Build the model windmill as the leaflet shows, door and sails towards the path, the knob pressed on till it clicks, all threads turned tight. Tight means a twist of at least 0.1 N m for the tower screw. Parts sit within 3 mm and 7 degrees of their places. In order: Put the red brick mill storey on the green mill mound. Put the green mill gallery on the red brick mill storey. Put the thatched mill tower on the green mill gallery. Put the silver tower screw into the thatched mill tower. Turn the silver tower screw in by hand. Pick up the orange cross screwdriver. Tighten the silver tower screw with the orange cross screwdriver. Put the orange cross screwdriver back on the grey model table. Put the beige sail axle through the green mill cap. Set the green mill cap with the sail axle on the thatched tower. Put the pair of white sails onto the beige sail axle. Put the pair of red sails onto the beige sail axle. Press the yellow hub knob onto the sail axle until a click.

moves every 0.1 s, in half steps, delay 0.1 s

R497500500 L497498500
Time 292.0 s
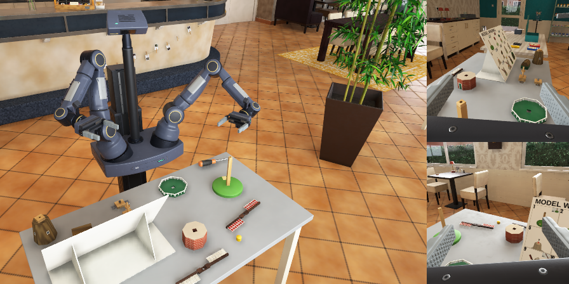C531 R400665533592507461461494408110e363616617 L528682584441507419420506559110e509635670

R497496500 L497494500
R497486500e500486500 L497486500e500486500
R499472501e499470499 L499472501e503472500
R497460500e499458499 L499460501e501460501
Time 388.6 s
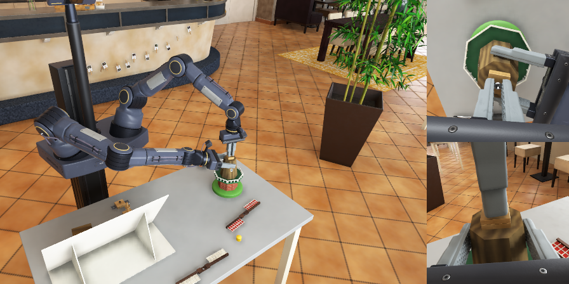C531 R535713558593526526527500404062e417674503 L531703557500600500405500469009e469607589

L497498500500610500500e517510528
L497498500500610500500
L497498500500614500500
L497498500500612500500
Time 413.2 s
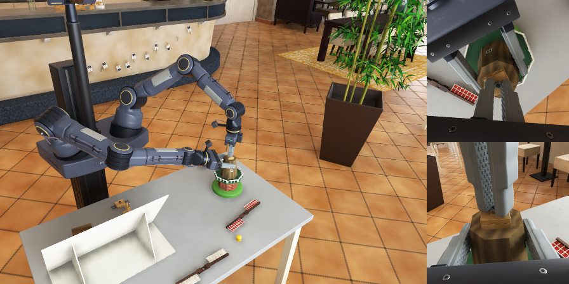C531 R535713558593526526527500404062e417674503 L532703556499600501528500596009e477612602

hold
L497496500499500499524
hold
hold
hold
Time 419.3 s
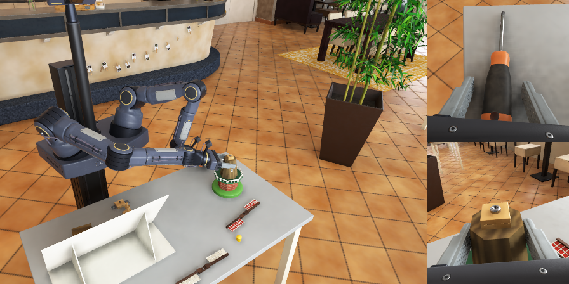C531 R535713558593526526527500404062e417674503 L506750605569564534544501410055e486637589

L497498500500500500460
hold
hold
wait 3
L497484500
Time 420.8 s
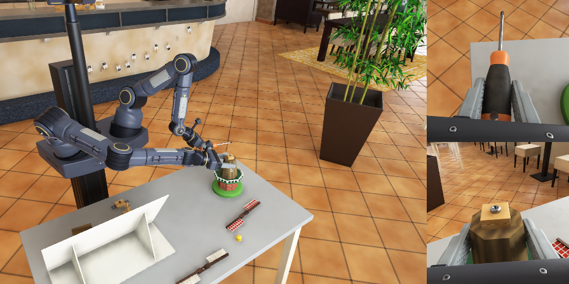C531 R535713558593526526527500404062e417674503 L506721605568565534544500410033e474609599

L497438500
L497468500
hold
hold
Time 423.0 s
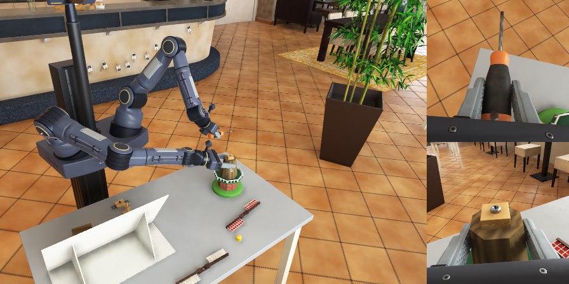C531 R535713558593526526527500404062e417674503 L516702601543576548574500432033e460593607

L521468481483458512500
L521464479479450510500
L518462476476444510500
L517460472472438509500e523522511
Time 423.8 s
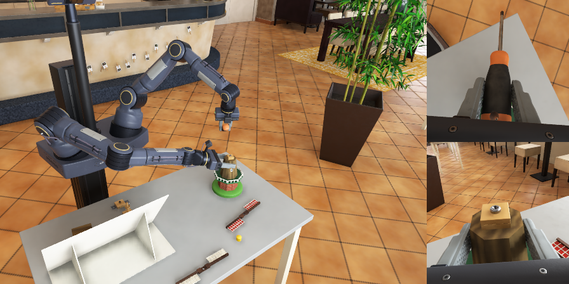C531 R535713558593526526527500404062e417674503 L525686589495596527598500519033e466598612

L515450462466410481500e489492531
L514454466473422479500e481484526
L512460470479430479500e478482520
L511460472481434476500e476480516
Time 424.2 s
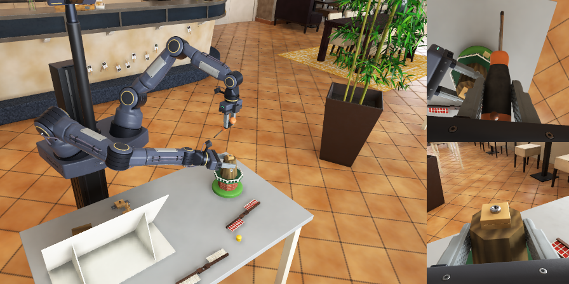C531 R535713558593526526527500404062e417674503 L529676581501600500567499574033e464596619

L508462474486440478500e473480510
L508464477488446478500e476482505
L508464477491450477500e479484499
L504466479496456479500e483486495
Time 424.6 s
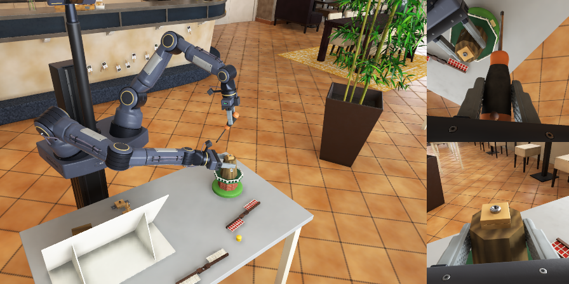C531 R535713558593526526527500404062e417674503 L532669576519598494530500596033e458592622

L503466480497458480500e484488490
L501466482498462482500e490492487
L500468483500464483500
L498468484501466482500
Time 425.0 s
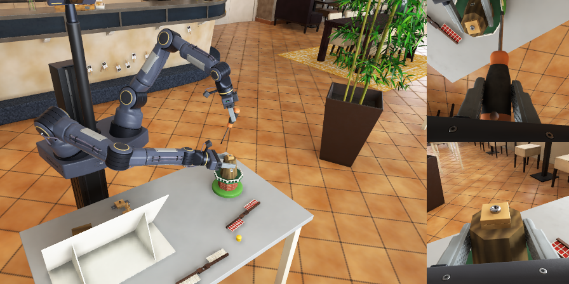C531 R535713558593526526527500404062e417674503 L533662572534594500500500600033e454589620

L497468483503468483500
L497466483503470486500
L497466483503472486500
L496468484504474484500
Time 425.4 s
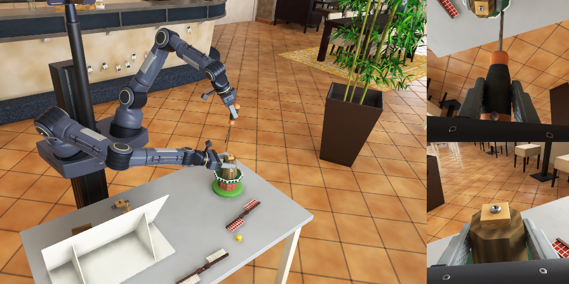C531 R535713558593526526527500404062e417674503 L533655568544589511476500597033e452587616

L494468483505474486500
L493468482504476487500
L493470485506478489500
L491472486504482490500
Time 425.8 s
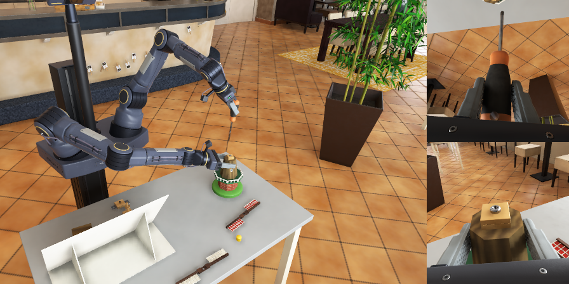C531 R535713558593526526527500404062e417674503 L533649564549584522459500591033e452587610

L491476489504486493500e510506482
L493484493503490494500
L496490496
L496494499501498499500
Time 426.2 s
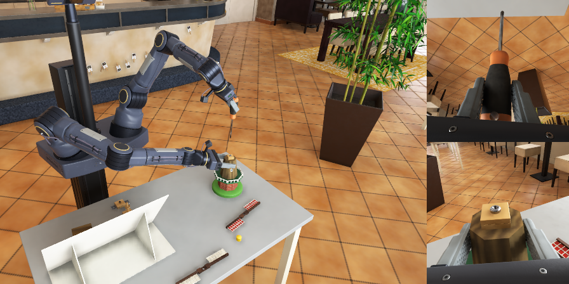C531 R535713558593526526527500404062e417674503 L532645562551581529450500587033e453588606

hold
hold
L496546499
L497590494
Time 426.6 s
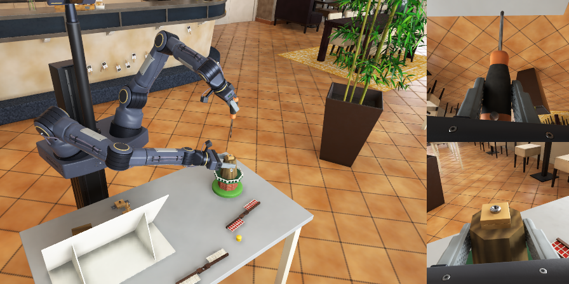C531 R535713558593526526527500404062e417674503 L532645562551580530449500586033e453588606

L501592479500500500500
L502558466
L498528473
L497508489
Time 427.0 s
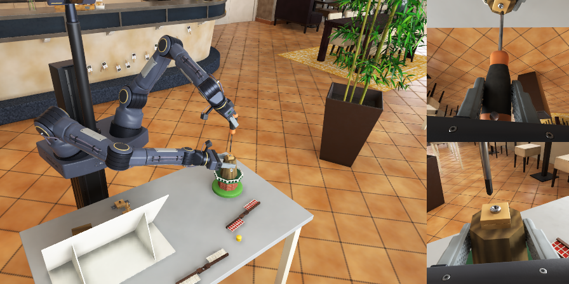C531 R535713558593526526527500404062e417674503 L533663557551581530449500586033e457592601

hold
hold
L499500501501490499500
L497504503501480499500
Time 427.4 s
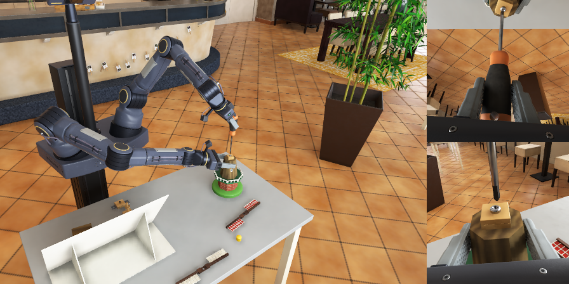C531 R535713558593526526527500404062e417674503 L533663557551580530449500586033e457592600

L497508500501486499500
L497506500
L496506501
L496506501
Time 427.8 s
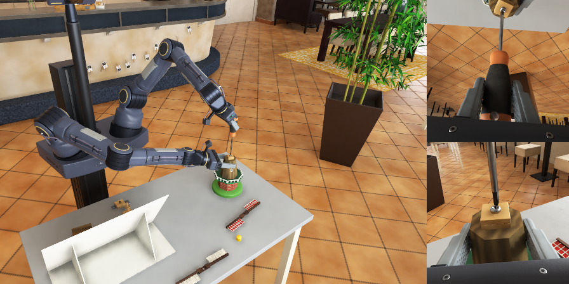C531 R535713558593526526527500404062e417674503 L533665557549580535442500581033e459594596

hold
hold
L497498497
hold
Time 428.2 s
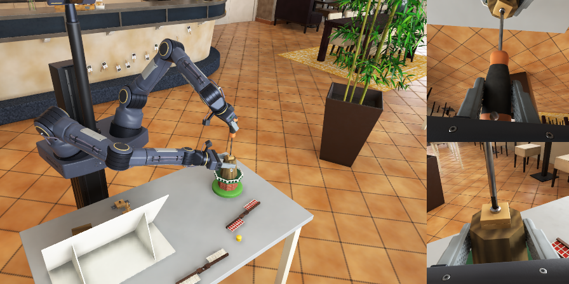C531 R535713558593526526527500404062e417674503 L533666557549580536442499581033e459594596

hold
L497502500
L499506501
L499510501
L501512501
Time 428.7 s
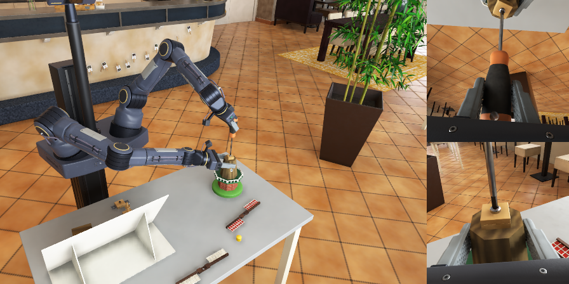C531 R535713558593526526527500404062e417674503 L533666557549580536442499581033e459594596

hold
hold
hold
L500512500499522499500
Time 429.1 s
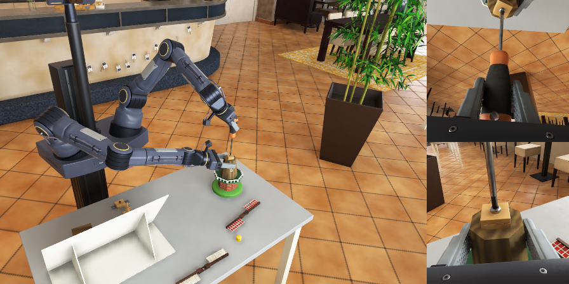C531 R535713558593526526527500404062e417674503 L533666557549580536442499581033e459594596

L499512499499542499500
L499512499497550500500
L500512497499552501500
L499512496499552501500
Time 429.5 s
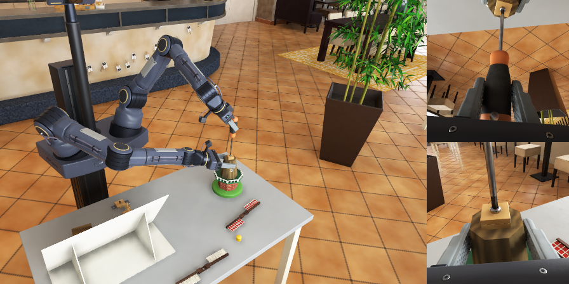C531 R535713558593526526527500404062e417674503 L533666557556579523463500593033e456591603

L497512497500552500500
L496510496500552500500
L497510497499548501500
L496510499499532501500
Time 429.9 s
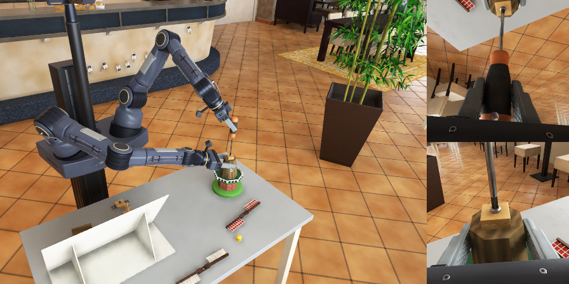C531 R535713558593526526527500404062e417674503 L533666556561579500500499600033e453588613

hold
hold
hold
L497510497499524501500
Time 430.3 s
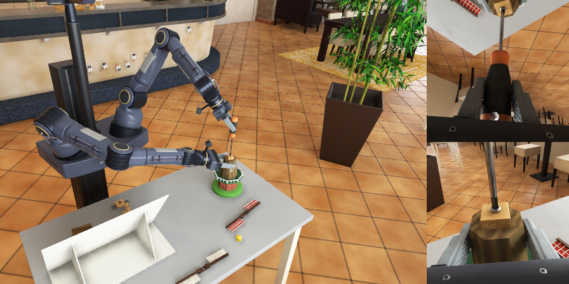C531 R535713558593526526527500404062e417674503 L533666556561579492513500599033e452587616

L497510497499544501500
L494510497499554501500
L494510497501554501500
L494510497501554501500e518520545
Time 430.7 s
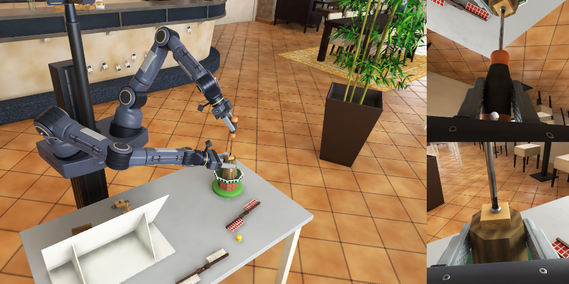C531 R535713558593526526527500404062e417674503 L533666556556579477537500593033e451587622

L494508497500550500500
L496508499500534500500
hold
hold
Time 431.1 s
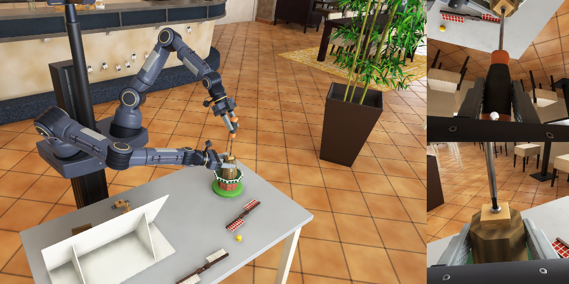C531 R535713558593526526527500404062e417674503 L533666555546579460565501576033e454590630

hold
L496508499501524499500
L494510497501544499500
L494508500500552500500
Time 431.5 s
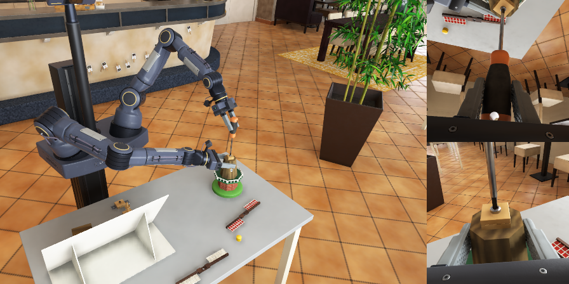C531 R535713558593526526527500404062e417674503 L533666555544580458570500572033e454591631

L494508500501552499500
L493508499501538499500
hold
hold
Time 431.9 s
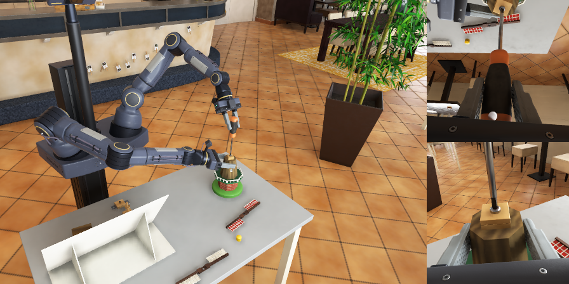C531 R535713558593526524525500403062e417674503 L533666555530579447587500549034e460597637

hold
L494504500503510500508
L493498501503508500500
L493496501503502500500
L494494503501494501500
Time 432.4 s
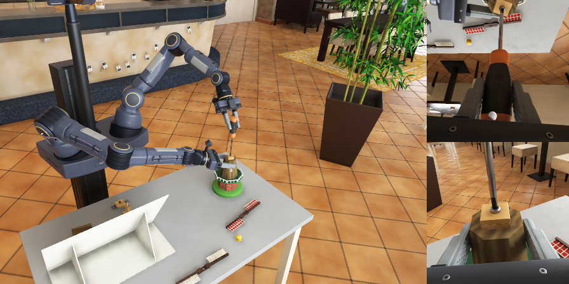C531 R535713558593526524525500403062e417674503 L533666555530579446588500548033e460597638

L494494503501488501500
L494492500500486500500
L494490500
L496490501
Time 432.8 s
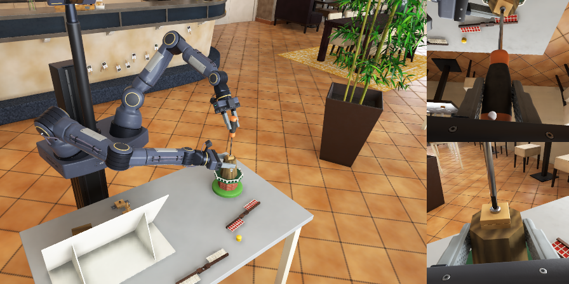C531 R535713558593526526527500404062e417674503 L532666555534579449584500555034e457595636

L497488503
L499486501
L497490500
hold
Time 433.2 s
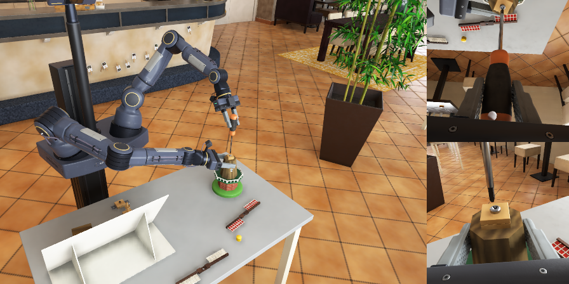C531 R535713558593526526527500404062e417674503 L532664556534579449583500555034e456594636

hold
hold
L497484500500500500490
L496470501504502499500
L487462516517512494500
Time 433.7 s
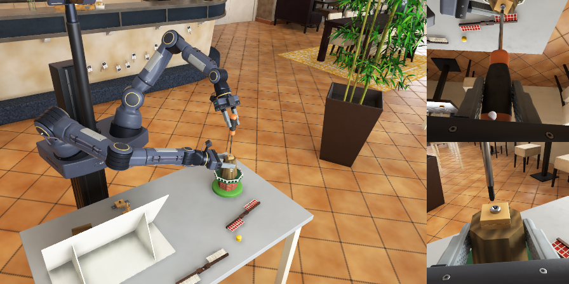C531 R535713558593526526527500404062e417674503 L532663556533579449583500555034e456594636

L478468531534526491500
L471484541545538488500
L468504550554544485500
L467532554556546485500
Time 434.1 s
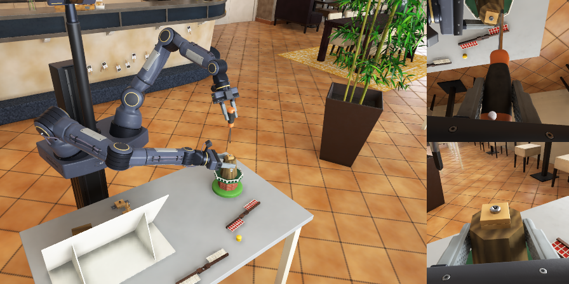C531 R535713558593526526527500404062e417674503 L529657561531587462591484538033e452591635

L467556557556544485500
L467582557554542488500e507504499
L469596551548536488500e518510498
L471604550544534490500
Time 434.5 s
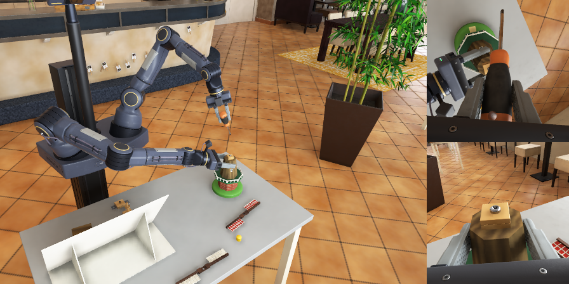C531 R535713558593526526527500404062e417674503 L522669574533594489594467496033e451590634

L468608547544536490500
L471606547542534488500
L472602546542534488500
L472602546542534488500
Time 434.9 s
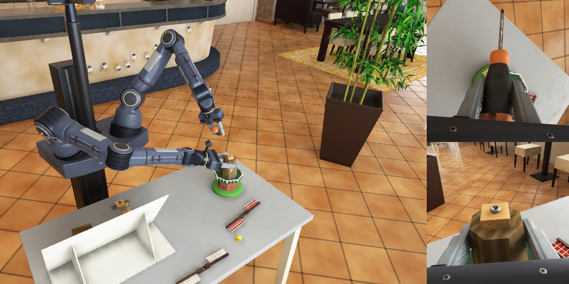C531 R535713558593526526527500404062e417674503 L517692584541591510586466461033e457593631

L474602547542534488500e568554471
L475602546541534490500e575570469
L475600546541532490500e577584461
L474600544542534488500e579600451
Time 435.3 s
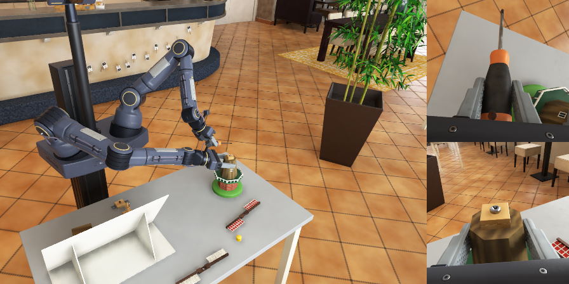C531 R535713558593526526527500404062e417674503 L512715594552581525569477431033e470604625

L476598541542534488500e574614450
L481590534534528491500
L483582526525520491500
L489566514514510494500
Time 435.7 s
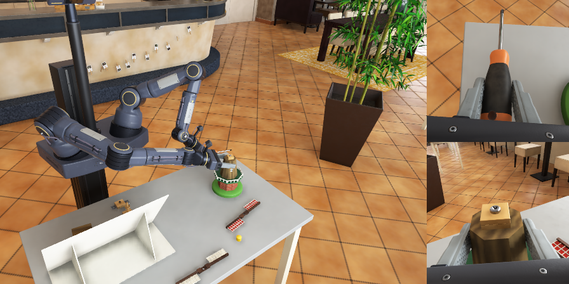C531 R535713558593526526527500404062e417674503 L507736603565568533549495413033e486626615

L494550506
L499532501503500500500
L497520500
L497510500500500500500
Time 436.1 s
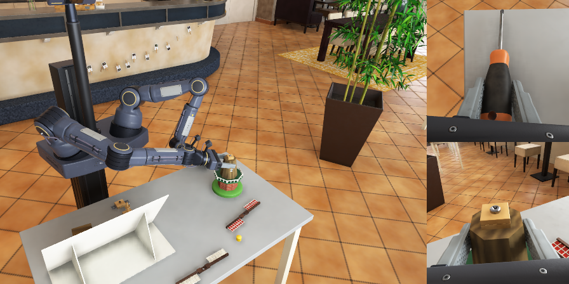C531 R535713558593526526527500404062e417674503 L506748605568564534545500411033e490640610

hold
hold
hold
R497498500501500499519 L499498499500500500522
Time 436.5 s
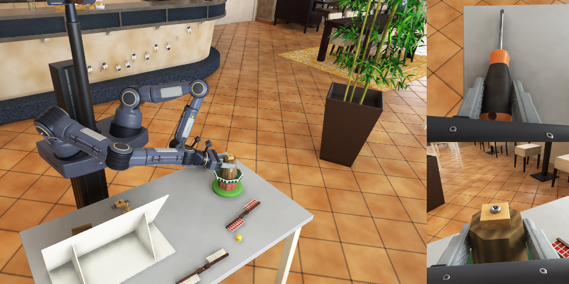C531 R535713558593526526527500404062e417674503 L506750605568565534545500411033e490642610

hold
hold
R497498500500500500500
hold
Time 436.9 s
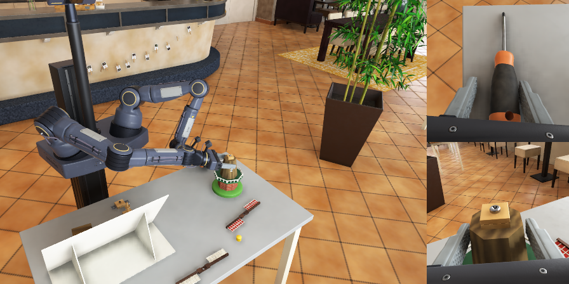C531 R535713558593526526527500404076e417675503 L506750605568565534545500411055e490642610

hold
R490496499 L493494499
R479492496 L484486493
R463488489 L473474488
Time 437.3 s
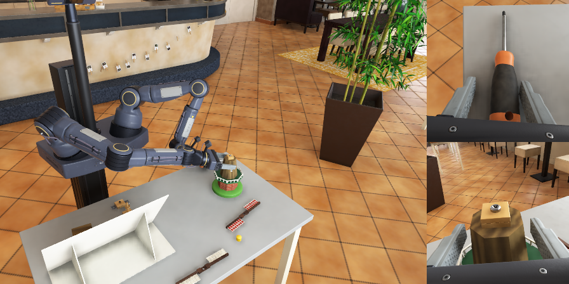C531 R534713557593526526527500404081e416675502 L506749605568565534545500411055e490642610

R450484485 L463466483e496484490
R443482484 L457460478e494482489
R440482484 L456458479
R449486486e478478462 L462464482
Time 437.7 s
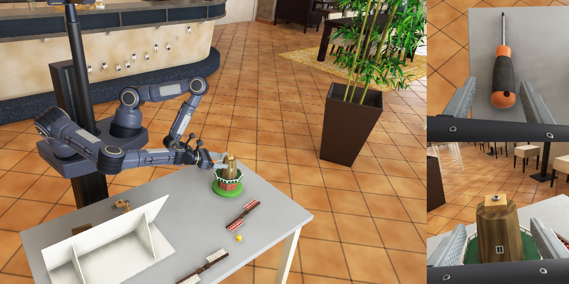C531 R524710554593526526527500404081e412672493 L498742601568565534545500411055e489638608

R460488489e483482472 L470472485
R474492495e487492482 L480482492
R487494496
L496496499
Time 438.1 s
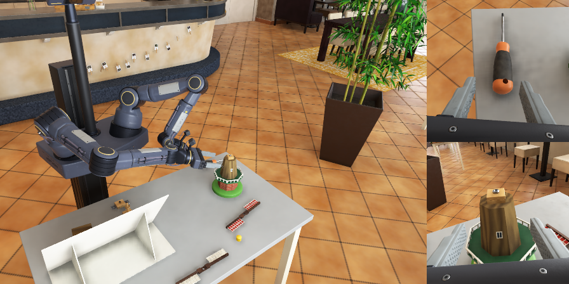C531 R517708552593526526527500404081e408669486 L493737598568565534545500411055e488635605

hold
hold
R482482490 L499498501500500500525
R462464476499498499500
R440446461 L497498500
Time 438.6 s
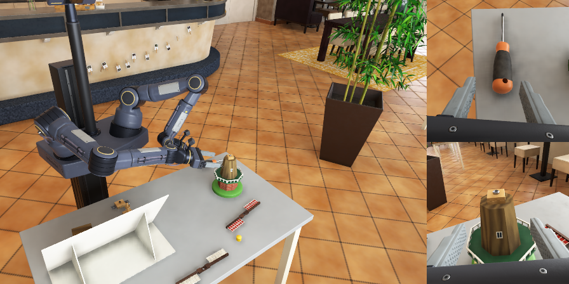C531 R515706552593526526527500404081e407667485 L493737598568565534545500411055e488634605

R426432450496498499500
R420428447494498500500
R419424446496500501500
R420426447496502504500
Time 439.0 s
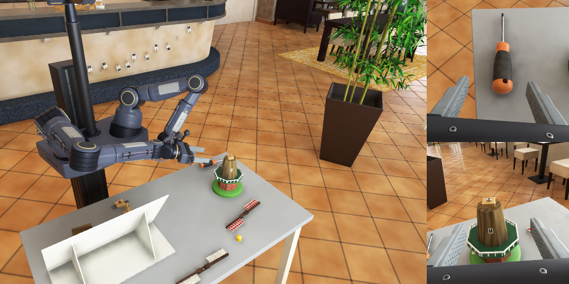C531 R501693542593526527528497404081e395653472 L493737598568565534545500411079e488634605

R419426446494502506500 L494498497
R419428446493504507500 L481496479499500501500
R419428446494506509500e402376505 L461494457497500506500
R419426443496508510500 L440490430494500511500
